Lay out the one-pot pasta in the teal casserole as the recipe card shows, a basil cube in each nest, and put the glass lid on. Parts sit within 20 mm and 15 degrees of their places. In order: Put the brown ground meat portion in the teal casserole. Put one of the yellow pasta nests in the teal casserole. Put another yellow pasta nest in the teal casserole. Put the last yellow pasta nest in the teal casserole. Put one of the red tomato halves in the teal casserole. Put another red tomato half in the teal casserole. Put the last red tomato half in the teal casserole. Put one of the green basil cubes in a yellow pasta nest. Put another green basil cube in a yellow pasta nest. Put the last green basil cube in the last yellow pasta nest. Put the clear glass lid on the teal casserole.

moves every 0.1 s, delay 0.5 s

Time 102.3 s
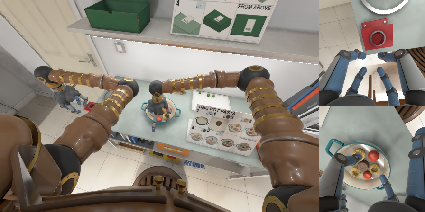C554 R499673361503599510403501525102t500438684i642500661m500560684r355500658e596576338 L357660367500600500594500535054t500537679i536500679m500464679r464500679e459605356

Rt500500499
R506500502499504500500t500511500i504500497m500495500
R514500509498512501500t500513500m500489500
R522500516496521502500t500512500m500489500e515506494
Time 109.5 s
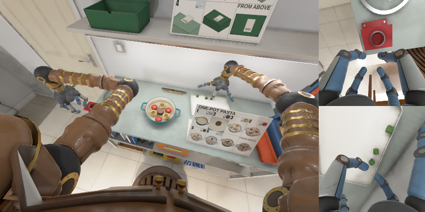C554 R621684414499600500557501582031t500475663i646500658m500525663r354500657e634588313 L357660367500600500594500535054t500537679i536500679m500464679r464500679e458605355

R500524499
R499519499
R499513499
R500508499
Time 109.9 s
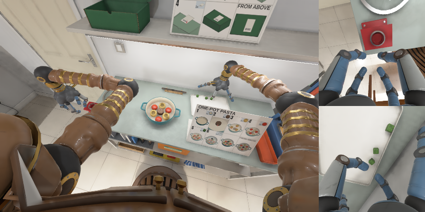C554 R622685415500600500557500582031t500474663i646500658m500525663r354500657e634588313 L357660367500600500594500535054t500537679i536500679m500464679r464500679e458605356

R500504499
hold
hold
hold
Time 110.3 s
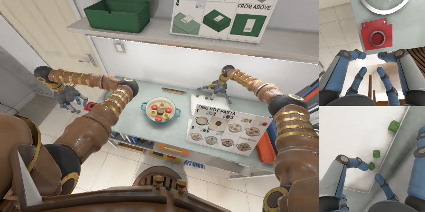C554 R622694415500600500557500582031t500474663i646500658m500525663r354500657e630594314 L357660367500600500594500535054t500537679i536500679m500464679r464500679e458605355

hold
hold
R499498498
hold
